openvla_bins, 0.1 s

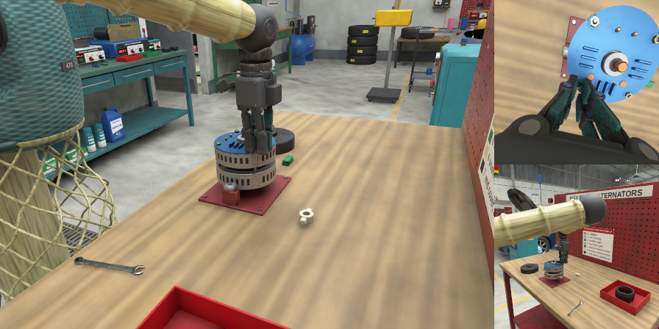R 24 -44 741, 4 90 42, 50 -39 77, 9. Camera 424, -4 -90 -42

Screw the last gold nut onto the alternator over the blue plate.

127 129 127 130 163 145 14
